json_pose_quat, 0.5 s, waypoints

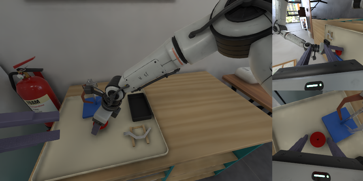R 480 117 28, 18 40 -90, 91 -41 0, 88. L 334 171 233, 32 -88 -34, -12 32 -94, 56. Base. Camera 155 -10 472, 77 -9 -63, -12 -99 0
{"right": {"position": [0.480, 0.117, 0.028], "rotation": [0.122, -0.819, -0.528, -0.189], "gripper": 0.088}, "left": {"position": [0.334, 0.171, 0.233], "rotation": [0.101, -0.143, 0.806, -0.565], "gripper": 0.056}, "base": [0.000, 0.000, 0.000]}

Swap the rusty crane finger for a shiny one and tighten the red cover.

{"right": {"position": [0.481, 0.117, 0.028], "gripper": 0.048}}
